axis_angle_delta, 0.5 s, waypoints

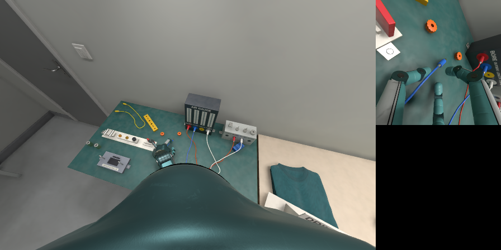R 451 89 829, 64 -30 -70, -5 -93 36, 35, tips 0 -27 152, 22 13 152, -21 12 152. Base. Camera 99 -5 1598, 55 -4 -83, -7 -100 0

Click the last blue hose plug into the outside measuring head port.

position: 2.3 -1.1 2.2; rotation: 0.42 0.91 -0.02 16.5; gripper: 3.5; thumb: 0.0 0.0 0.0; index: 0.0 0.0 0.1; middle: -0.1 0.1 0.0
base: 0.0 0.0 0.0
